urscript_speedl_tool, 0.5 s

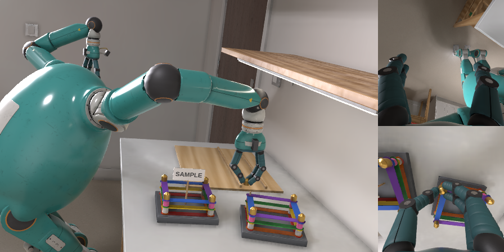R 217 431 1127, 3 100 1, 98 -3 18, 5, tips 0 -11 145, 12 10 146, -12 12 146. L -410 301 1837, 0 100 -1, 57 -1 -82, 126, tips 0 75 145, 12 -74 147, -12 -74 147. Base. Camera 537, 3 25 97, 99 -11 0

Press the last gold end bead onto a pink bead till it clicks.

speedl(in_tool([-0.065, 0.017, 0.010, -0.01, -0.01, 0.00]), a=5) # right
rq_move(255) # right
set_thumb([0.000, 0.000, 0.000]) # right
set_index([0.000, 0.000, 0.000]) # right
set_middle([0.000, 0.000, 0.000]) # right
speedl(in_tool([0.000, 0.000, 0.000, 0.00, 0.00, 0.00]), a=5) # left
rq_move(0) # left
set_thumb([0.000, 0.000, 0.000]) # left
set_index([0.000, 0.000, 0.000]) # left
set_middle([0.000, 0.000, 0.000]) # left
set_base([0.000, 0.000, 0.000])
